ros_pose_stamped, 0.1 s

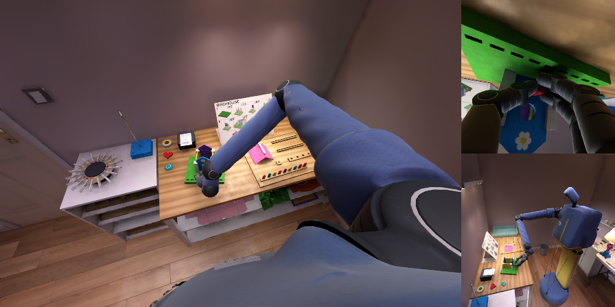R 697 -96 57, 75 -5 -66, -2 100 -9, 0, tips 0 -12 176, 15 7 177, -15 14 178. Base. Head -22 50. Camera 129 -34 911, 59 -24 -77, -37 -93 0
pose: {position: {x: 0.6968, y: -0.0957, z: 0.0566}, orientation: {x: -0.027, y: 0.909, z: -0.038, w: 0.413}}
gripper: {position: 0.0003}
thumb: {thumb_x: 0.0000, thumb_y: -0.0123, thumb_z: 0.1759}
index: {index_x: 0.0152, index_y: 0.0069, index_z: 0.1765}
middle: {middle_x: -0.0152, middle_y: 0.0139, middle_z: 0.1779}
base: {forward: 0.0000, left: 0.0000, turn_left: 0.000}
head: {pan: -0.382, tilt: 0.872}

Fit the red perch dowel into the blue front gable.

pose: {position: {x: 0.6973, y: -0.0963, z: 0.0564}, orientation: {x: -0.028, y: 0.909, z: -0.038, w: 0.413}}
gripper: {position: 0.0004}
thumb: {thumb_x: 0.0000, thumb_y: -0.0096, thumb_z: 0.1749}
index: {index_x: 0.0152, index_y: 0.0076, index_z: 0.1765}
middle: {middle_x: -0.0152, middle_y: 0.0090, middle_z: 0.1761}
